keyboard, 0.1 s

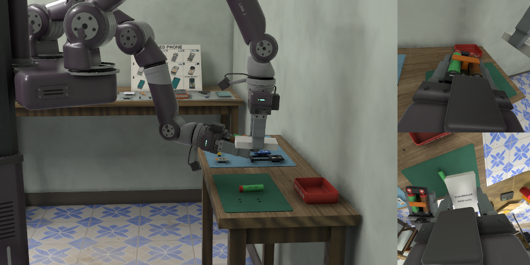R 142 306 1249, -4 100 1, -3 1 -100, 57. L 136 366 1393, 93 19 -30, -30 -1 -95, 61. Base. Camera 467, 0 22 97, 100 0 0

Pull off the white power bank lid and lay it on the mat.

R> d1 f13 s15 q2 l1 x10 L> x10
